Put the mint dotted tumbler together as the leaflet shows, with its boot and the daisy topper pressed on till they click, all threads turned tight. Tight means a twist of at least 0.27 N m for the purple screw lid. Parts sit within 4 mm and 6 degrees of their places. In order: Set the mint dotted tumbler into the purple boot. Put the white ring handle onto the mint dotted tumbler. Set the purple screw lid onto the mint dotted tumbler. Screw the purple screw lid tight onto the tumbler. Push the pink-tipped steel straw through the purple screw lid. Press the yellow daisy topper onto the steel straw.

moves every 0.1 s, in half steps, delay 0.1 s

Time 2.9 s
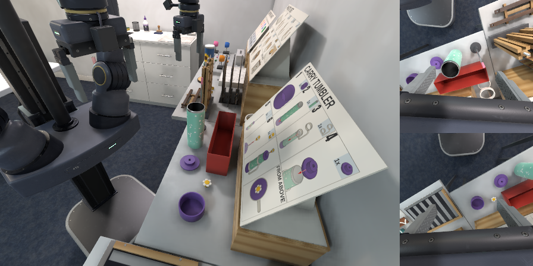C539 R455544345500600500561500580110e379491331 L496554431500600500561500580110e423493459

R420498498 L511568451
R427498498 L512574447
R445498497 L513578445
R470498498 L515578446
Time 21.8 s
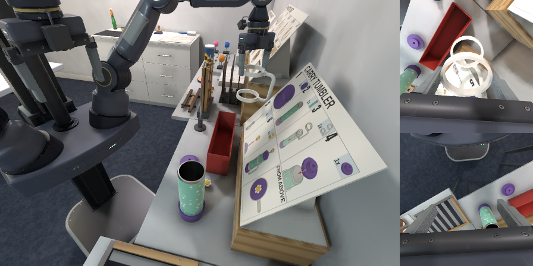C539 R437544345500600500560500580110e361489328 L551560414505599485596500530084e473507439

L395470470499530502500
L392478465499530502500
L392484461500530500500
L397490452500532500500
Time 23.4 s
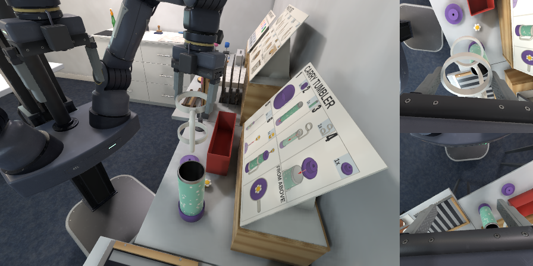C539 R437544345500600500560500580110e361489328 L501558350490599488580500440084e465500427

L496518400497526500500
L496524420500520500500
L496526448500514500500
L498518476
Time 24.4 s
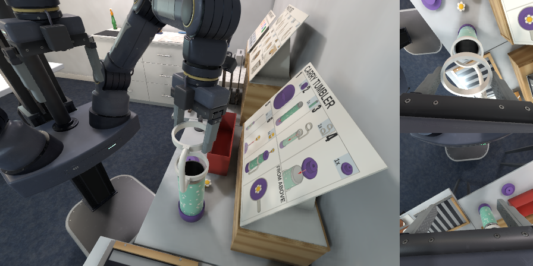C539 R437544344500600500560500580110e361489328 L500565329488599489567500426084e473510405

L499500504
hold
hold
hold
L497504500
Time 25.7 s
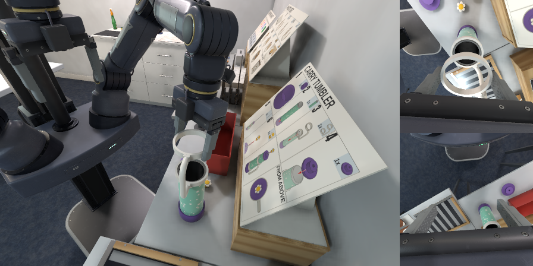C539 R437544344500600500560500580110e361489328 L500571329488599490567500426084e474510406

L497522500
L497550500
L499576502
L499588502
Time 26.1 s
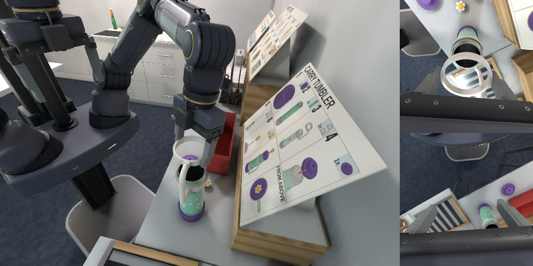C539 R437544344500600500560500580110e361489328 L500578329488599490567500425084e475511406

L498594503
L498594503
L499586502
L497574500
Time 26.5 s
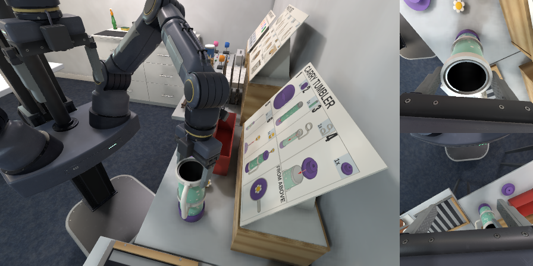C539 R437544344500600500560500580110e361489328 L500598329488599490567500425084e479516405

L499554502
L499536502
L497520500
L497510500500500500526
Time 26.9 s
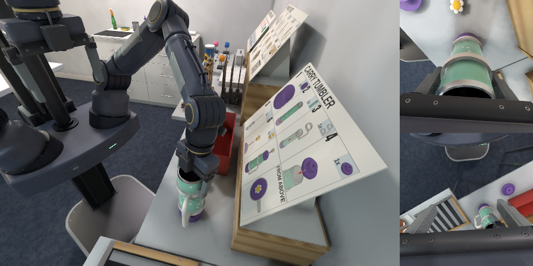C539 R437544344500600500560500580110e361489328 L500609329488599490567500426084e482520403

L499502502
L499500502
hold
hold
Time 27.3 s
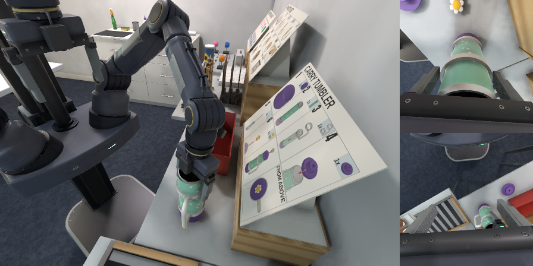C539 R437544344500600500560500580110e361489328 L500610329488599490567500426102e482520402

hold
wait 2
R504506498507506500500 L499472502
R512516494516514499500 L499446502
R519524491523520499500 L498428499
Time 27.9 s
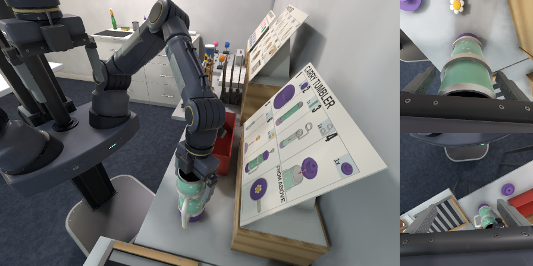C539 R437544344500600502562499579110e361489327 L500609329488599490567501426110e482520403

R521526491526524499500 L497428500
R525528489527526500500 L499424502500498500500
R527528487528526498500 L497428508500496500462
R525528489528526498500 L496450522503484500500
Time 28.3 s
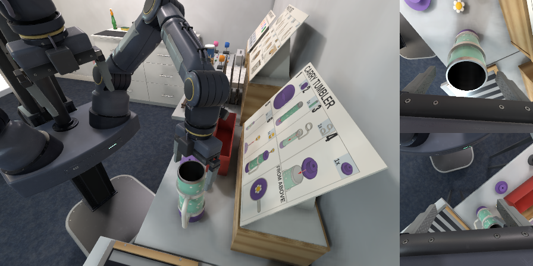C539 R443550342501598520574486566110e363490326 L500593329488599489567500426110e478515405

R524528488528526498500 L496474539503472500500
R527528487528526498500 L498494550504464501500
R527526487528526498500 L497506555504462501500
R527526487527526500500 L497512552504462501500
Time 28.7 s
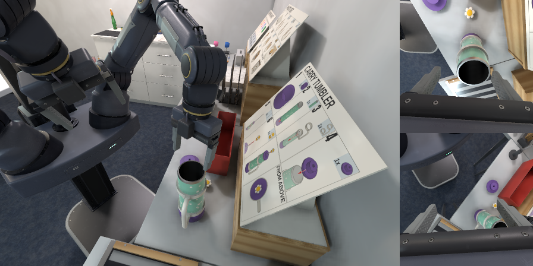C539 R449556339508592539585473546110e367491323 L500586336490599489579501439086e474509412

R527526487529526501500 L497514552504462501500
R528526486530526500500 L497516552504460501500
R529526484528526498500 L497516552504460501500
R528526486528526498500 L496520549504462501500
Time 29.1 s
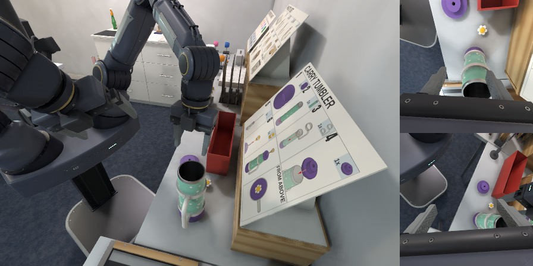C539 R455562336516581556592467522110e371493319 L499590347493599490593503465072e470504419

R528526486528528498500 L496522549504462498500
R529526484528528498500 L496524546504462498500
R529524484528526498500 L497526545504460501500
R529524484528526498500 L498530543504460501500
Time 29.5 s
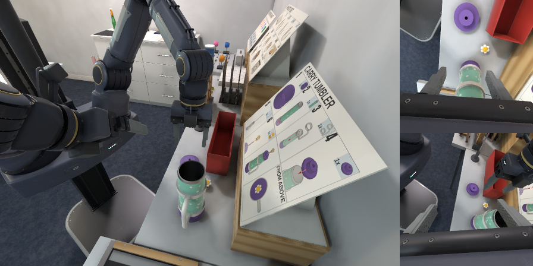C539 R462569332530566568593465493110e377497313 L499595358496600491600503496072e466501425

R529526484530526500500 L498534543504460501500
R527524483527526500500 L496536542504462501500
R529524481527526500500 L496536539504462501500
R529524481528526498500 L496538536503462500500
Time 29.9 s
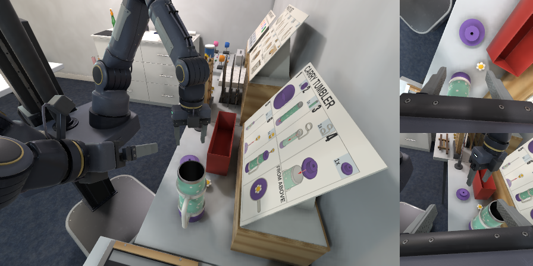C539 R468574329542553573590468471110e381500308 L499602366498600493597504522072e465500426

R530526480530528500500 L497540535504460498500
R529524481528528498500 L498542530506460499500
R529524481528526498500 L497542525504462501500
R528524478527526500500 L498544523504462501500
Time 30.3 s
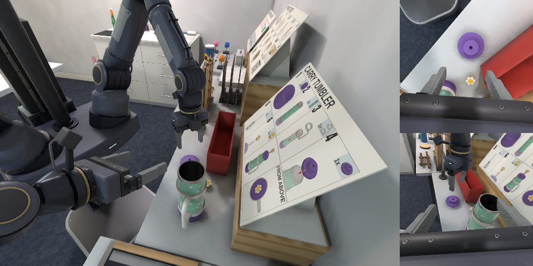C539 R475579325557537573582477448110e385506301 L498611373500600495587503550072e465500425

R528524478527526500500 L497546520504462501500
R527524480528526498500 L497548515503462500500
R527524480528526498500 L497548510503462500500
R523520482523522499500 L500540507503468500500
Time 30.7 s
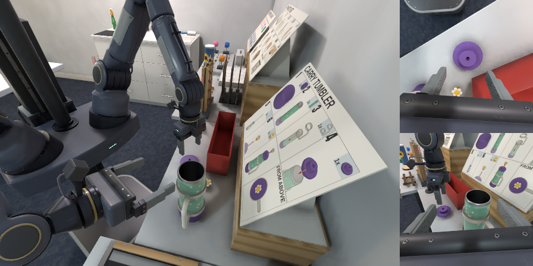C539 R481585320570523567570490430110e389513295 L498621377500600498569501572072e468502419

R516514485516516499500 L498530506503476500500
R508508493510508500500 L498516503503486500500
R501502498503504500500
hold
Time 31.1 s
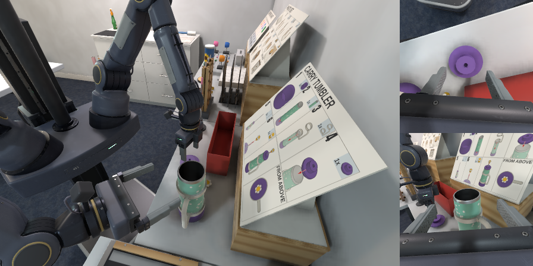C539 R485588317578514561562500421110e391519291 L498628378500600500555500584072e470505414

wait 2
R499498502
hold
R498496503
hold
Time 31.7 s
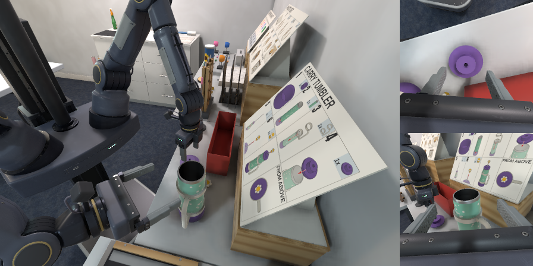C539 R486588317579514560561500421110e391518291 L498628378500600501555499584072e470505414

hold
hold
L497516500
L496532502
L496540502
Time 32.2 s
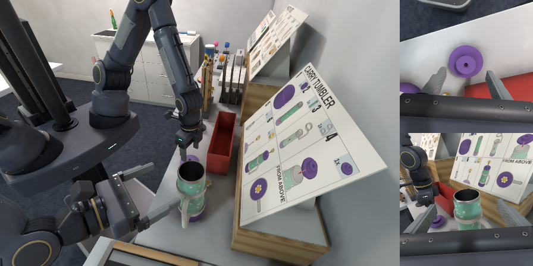C539 R485588318579514560561500421110e391518291 L498629378500600500555499584072e471505413

L496538502
L499534502
L499524502
L499512502
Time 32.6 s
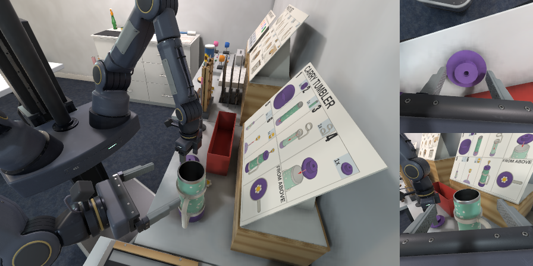C539 R485588317579514560561500421110e391518291 L497638378500600501555499584072e475510408

hold
hold
L497498500498500499460
L498498499498500499460
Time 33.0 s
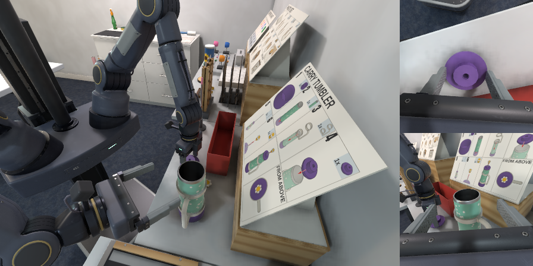C539 R485588317579514560561500421110e391518291 L497639378500600501555499584072e475511407

L497498500500500500460
hold
L499500502500500500460
L499500502500500500460
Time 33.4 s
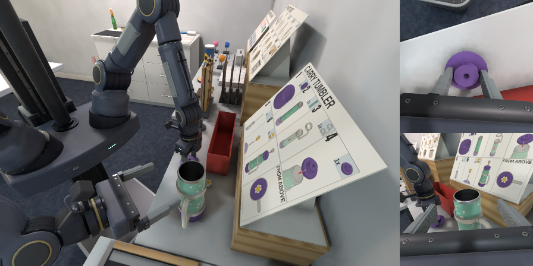C539 R485588317579514560561500421110e391518291 L497639378501600500555500584042e475511407

L499500502500500500490
L499500502500500500490
L499500502500500500490
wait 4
L500478500
L500454500500498500500
L498434499500492500500e475468541
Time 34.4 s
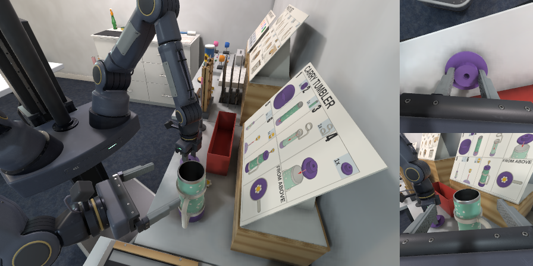C539 R486588317579514560561500421110e391518291 L497638378500600500554499584042e475510408

L498424499500486500500e468464544
L499412492500476500500
L500404480500468500500
L501402468500464500500
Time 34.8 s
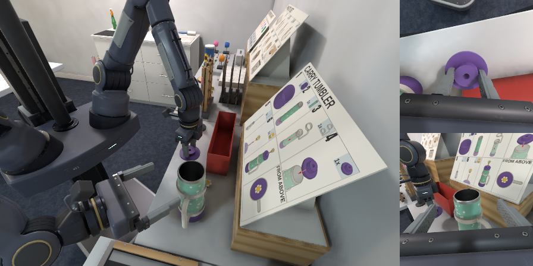C539 R485588318579514560561500421110e391518291 L498622377501600500545500589042e467502416

L500404463499464502500
L500406456499464502500
L500410453500464500500
L502414447500464500500
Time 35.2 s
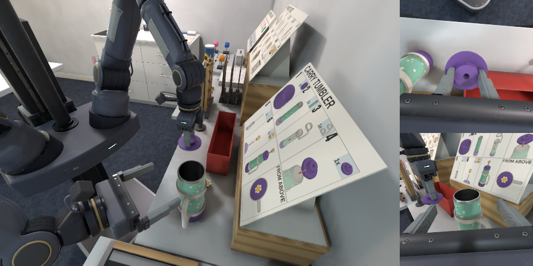C539 R485588317579514560561500421110e391518291 L498602369500600500520500598042e459497420

L501422444500466500500
L502432437500466500500
L502440430500464500500
L503456425500464500500
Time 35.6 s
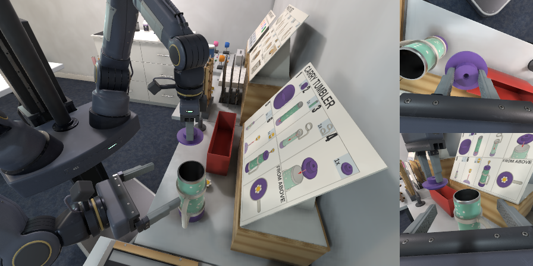C539 R485588317579514560561500421110e391518291 L499585357500600500494500600042e455496416

L502468420500464500500
L503482415500464500500
L502492412498466499500
L501510431498474499500
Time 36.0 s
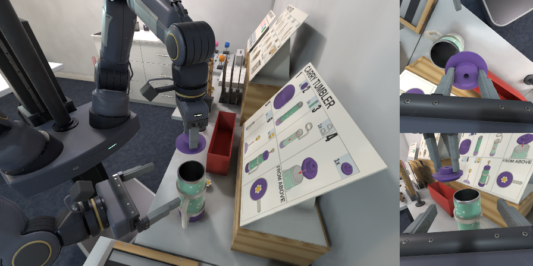C539 R485588317579514560561500421110e391518291 L500577340500600501467499595042e456500402

L499522457498484499500
L501518481
hold
L500500503500500500500
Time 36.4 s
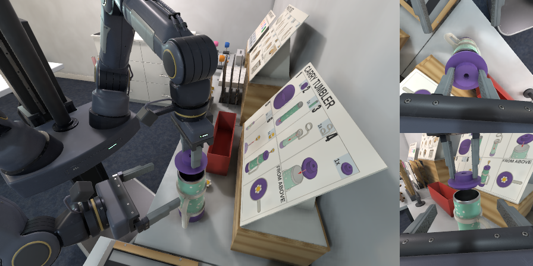C539 R485588317579514560561500421110e391518291 L500581329500600500455500589042e457504393

hold
R502500504
R513512512 L498510503
R527524524 L499522504
